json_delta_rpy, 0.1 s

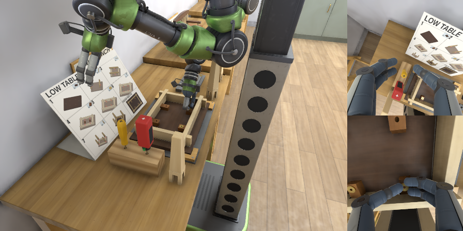R 152 -22 811, 0 0 -100, 0 -100 0, 5, tips 0 -13 130, 12 7 130, -12 11 131. L 350 332 1121, 34 13 -93, 31 -95 -2, 33, tips 0 26 145, 12 -25 146, -12 -25 146. Base. Camera -54 781 1413, 26 -75 -61, -94 -33 0

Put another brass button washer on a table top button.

{"right": {"position": {"x": -0.3, "y": -1.3, "z": -1.2}, "grip": 0.00}}
